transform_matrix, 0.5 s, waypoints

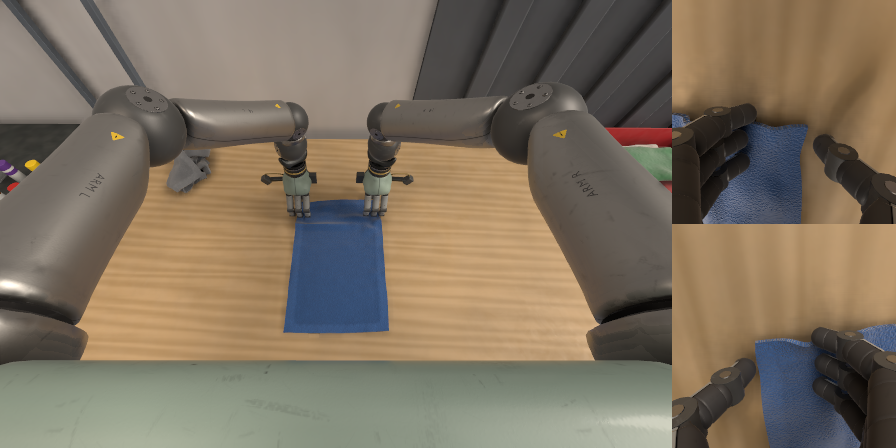R 633 -112 821, 0 1 -100, -100 1 0, 47, tips 0 -32 145, 23 30 147, 0 33 146, -23 31 147. L 632 106 820, 0 0 -100, 100 -1 0, 52, tips 0 33 145, 23 -30 147, 0 -37 146, -23 -35 146. Base. Head 0 57. Camera 126 0 1497, 54 0 -84, 0 -100 0
right matrix: -0.006 -1.000 0.004 0.633 -1.000 0.006 0.006 -0.112 -0.006 -0.004 -1.000 0.821; gripper: 0.047; thumb: 0.000 -0.032 0.145; index: 0.023 0.030 0.147; middle: 0.000 0.033 0.146; ring: -0.023 0.031 0.147
left matrix: 0.009 1.000 -0.002 0.632 1.000 -0.009 -0.005 0.106 -0.005 -0.002 -1.000 0.820; gripper: 0.052; thumb: 0.000 0.033 0.145; index: 0.023 -0.030 0.147; middle: 0.000 -0.037 0.146; ring: -0.023 -0.035 0.146
base: 0.000 0.000 0.000
head: 0.000 1.000

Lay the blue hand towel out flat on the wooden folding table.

right matrix: -0.006 -1.000 0.005 0.640 -1.000 0.007 0.006 -0.111 -0.006 -0.005 -1.000 0.820; gripper: 0.043; thumb: 0.000 -0.033 0.145; index: 0.023 0.031 0.147; middle: 0.000 0.030 0.146
left matrix: 0.009 1.000 0.000 0.639 1.000 -0.009 -0.003 0.105 -0.003 0.000 -1.000 0.819; gripper: 0.044; index: 0.023 -0.031 0.146; middle: 0.000 -0.029 0.146; ring: -0.023 -0.030 0.147
